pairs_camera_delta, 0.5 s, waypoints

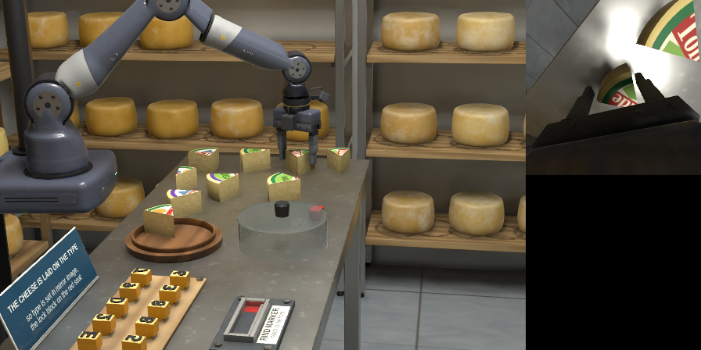R 86 -45 2150, 4 95 31, 81 15 -57, 77. Base. Camera 655, -3 -95 -31

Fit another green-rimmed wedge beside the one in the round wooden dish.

position x=+0 y=+0 z=-1 grip=-20
